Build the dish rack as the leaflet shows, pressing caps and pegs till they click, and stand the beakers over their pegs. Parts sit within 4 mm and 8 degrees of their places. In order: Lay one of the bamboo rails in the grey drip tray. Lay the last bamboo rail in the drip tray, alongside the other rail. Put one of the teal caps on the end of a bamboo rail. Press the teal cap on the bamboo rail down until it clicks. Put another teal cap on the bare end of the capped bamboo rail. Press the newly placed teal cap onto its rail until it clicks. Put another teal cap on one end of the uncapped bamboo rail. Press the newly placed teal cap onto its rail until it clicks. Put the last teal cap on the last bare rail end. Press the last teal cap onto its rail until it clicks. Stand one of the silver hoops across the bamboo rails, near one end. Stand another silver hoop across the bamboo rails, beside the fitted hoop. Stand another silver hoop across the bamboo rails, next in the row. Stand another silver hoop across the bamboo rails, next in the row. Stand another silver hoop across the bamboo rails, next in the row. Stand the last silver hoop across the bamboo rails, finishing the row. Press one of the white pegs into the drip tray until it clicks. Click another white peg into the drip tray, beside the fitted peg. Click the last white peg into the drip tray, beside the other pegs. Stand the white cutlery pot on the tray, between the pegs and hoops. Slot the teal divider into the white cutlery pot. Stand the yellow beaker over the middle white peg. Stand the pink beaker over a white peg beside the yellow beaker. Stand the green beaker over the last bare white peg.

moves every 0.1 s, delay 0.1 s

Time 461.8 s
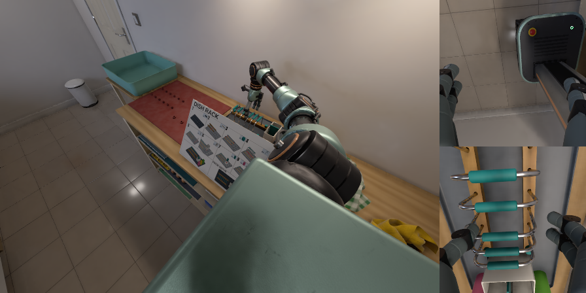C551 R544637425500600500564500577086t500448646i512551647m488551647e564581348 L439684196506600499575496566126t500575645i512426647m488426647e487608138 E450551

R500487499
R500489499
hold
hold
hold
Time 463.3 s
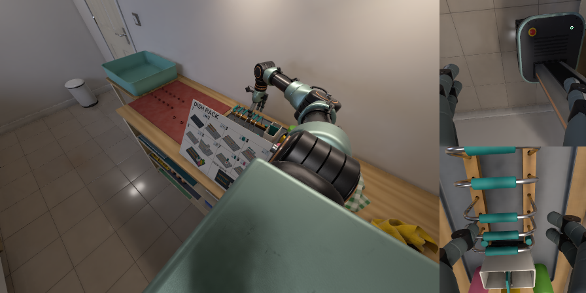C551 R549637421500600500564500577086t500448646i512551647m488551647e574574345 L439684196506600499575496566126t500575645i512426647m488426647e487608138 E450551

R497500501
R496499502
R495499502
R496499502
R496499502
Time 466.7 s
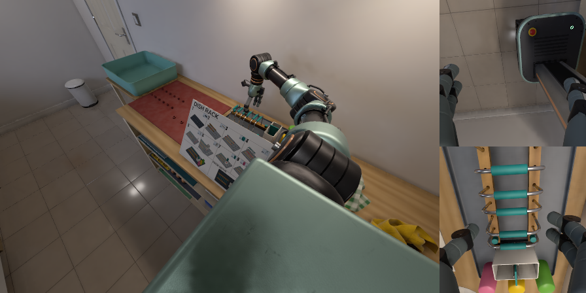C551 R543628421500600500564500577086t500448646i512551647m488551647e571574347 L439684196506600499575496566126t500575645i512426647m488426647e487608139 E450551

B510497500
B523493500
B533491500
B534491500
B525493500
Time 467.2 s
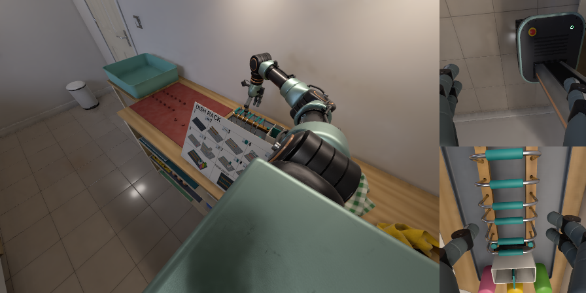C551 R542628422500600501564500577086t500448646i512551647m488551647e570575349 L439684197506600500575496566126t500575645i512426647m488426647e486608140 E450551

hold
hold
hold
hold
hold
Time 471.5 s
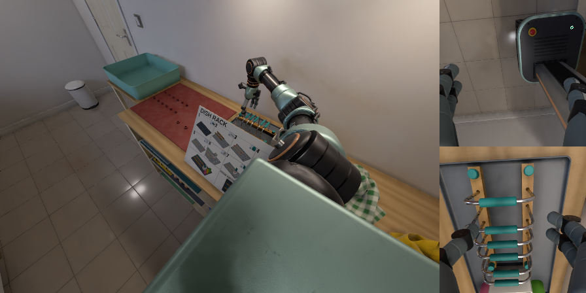C551 R540633424500600500564500577086t500448646i512551647m488551647e564581348 L439684196506600499575496566126t500575645i512426647m488426647e487608139 E450551

R513500489
R511501489
R506503493
R502504497
R500505499
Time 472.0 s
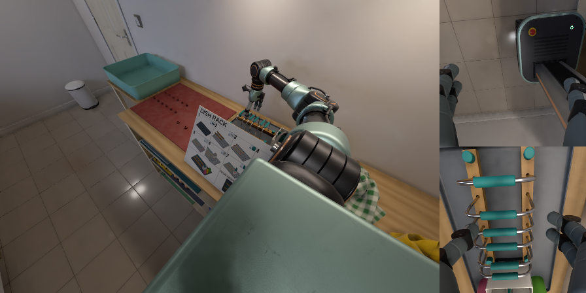C551 R544634420500600500564499577086t500448646i512551647m488551647e573575346 L439684196506600499575496566126t500575645i512426647m488426647e487608139 E450551

R500506499
R499504499
R498502500
R496500502
R495499502
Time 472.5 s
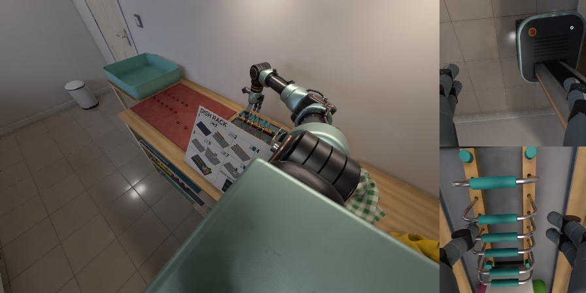C551 R544637420500600500564500577086t500448646i512551647m488551647e572577346 L439684196506600499575496566126t500575645i512426647m488426647e487608139 E450551

R496499502
R497499502
R496499502
R497498502
R498498501
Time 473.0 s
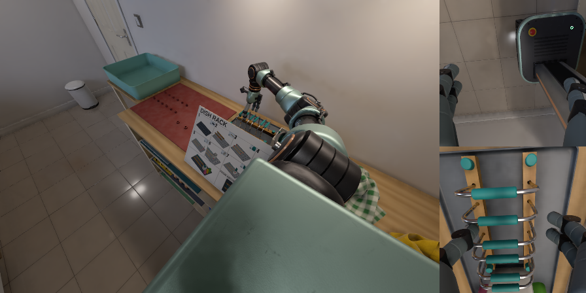C551 R542638422500600500564500577086t500448646i512551647m488551647e568580347 L439684196506600499575496566126t500575645i512426647m488426647e487608139 E450551

hold
hold
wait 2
R499499499
hold
hold
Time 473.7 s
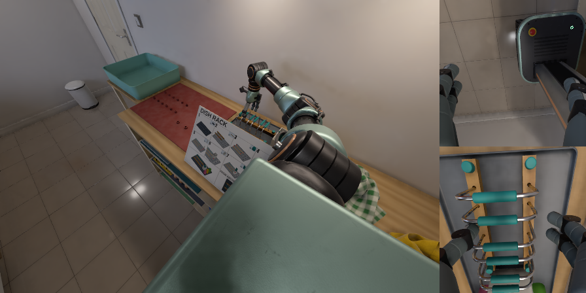C551 R541638422500600500564500577086t500448646i512551647m488551647e567581347 L439684196506600499575496566126t500575645i512426647m488426647e487608139 E450551

hold
R501496498
R502494498
R502490498
R501487498
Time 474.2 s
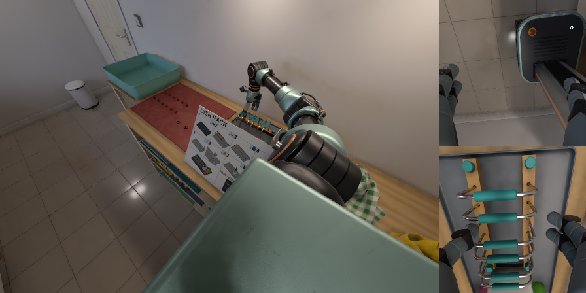C551 R542636422500600500564500577086t500448646i512551647m488551647e567580347 L439684196506600499575496566126t500575645i512426647m488426647e487608139 E450551

R500485499
R500487499
R500492499
hold
hold
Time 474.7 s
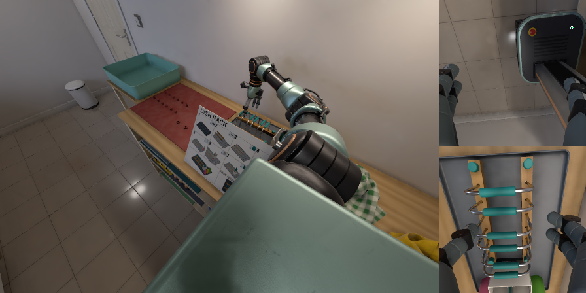C551 R542631422500600500564500577086t500448646i512551647m488551647e569578347 L439684196506600499575496566126t500575645i512426647m488426647e487608139 E450551

R500490499
R500480498
R500472498
R500468498
R500465499
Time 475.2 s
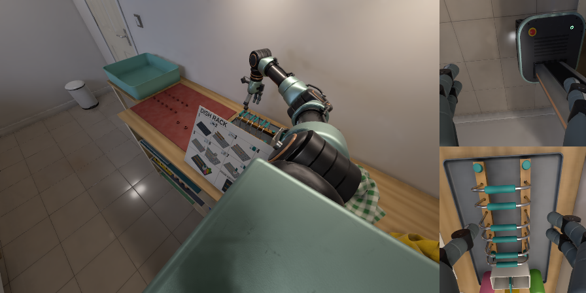C551 R542623422500600500564500577086t500448646i512551647m488551647e570575348 L439684196506600499575496566126t500575645i512426647m488426647e487608139 E450551

R500466499
R500472499
R500479498
R500488498
hold
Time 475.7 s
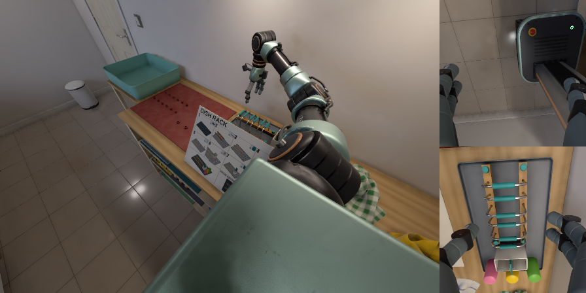C551 R542609422500600500564500577086t500448646i512551647m488551647e569570350 L439684196506600499575496566126t500575645i512426647m488426647e487608139 E450551

hold
hold
hold
hold
hold
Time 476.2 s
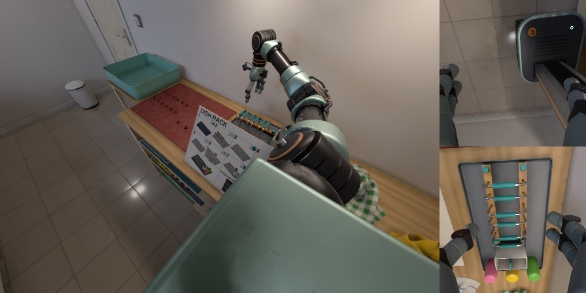C551 R542608422500600500564500577086t500448646i512551647m488551647e568570350 L439684196506600499575496566126t500575645i512426647m488426647e487608139 E450551

hold
hold
hold
hold
hold
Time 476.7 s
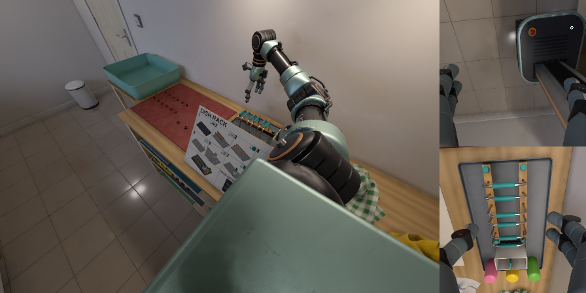C551 R542609422500600500564500577086t500448646i512551647m488551647e568570350 L439684196506600499575496566126t500575645i512426647m488426647e487608139 E450551

done
